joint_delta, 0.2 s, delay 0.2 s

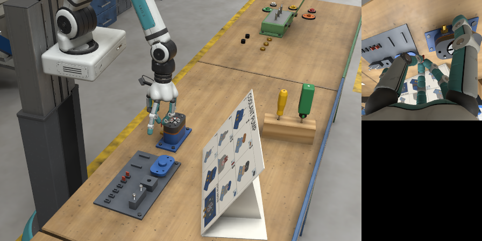R joints 18 20 131 -13 27 -17, 435 -147 132, 2 -11 -99, 98 19 -1, 3, tips 0 -8 145, 91 -29 145, 7 8 146, -6 8 146, -90 -29 145. Torso joints 809. Base. Camera 853 -1444 1020, -22 81 -55, 96 28 3

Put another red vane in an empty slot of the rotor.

R404511484482532771497t500506497i500500500m496496497r504496497l500500500 B500500500
